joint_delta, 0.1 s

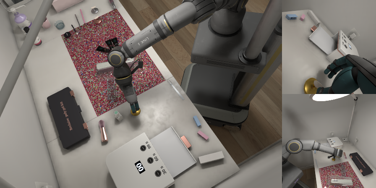R joints -68 58 -35 65 -106 -69 72, 348 479 817, 4 6 -100, -53 85 2, 31, tips 13 17 104, 20 61 105, 5 61 105. Torso joints 464. Camera 114 765 1602, 25 -38 -89, -94 -30 -14

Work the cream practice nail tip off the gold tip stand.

R514540514478515519487501t500500500i500500500m500500500
